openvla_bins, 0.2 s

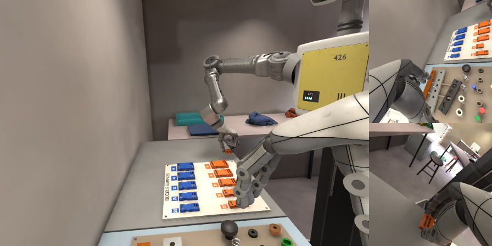R 231 139 1011, 4 97 23, 100 -5 7, 26, tips 15 28 134, 24 71 135, 7 71 135, -11 44 65. L 140 103 226, 4 97 24, 74 13 -66, 104, tips 9 10 133, 25 -112 135, 6 -113 135, -11 -113 131. Base. Camera 1224, -4 -97 -23

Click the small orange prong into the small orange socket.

127 119 105 129 151 134 28 128 128 128 128 128 128 128 128 128 128 129 126 128 128 128 128 128 128 255 128 128 128 128 128 128 128 128 128 128 128 128 128 128 128
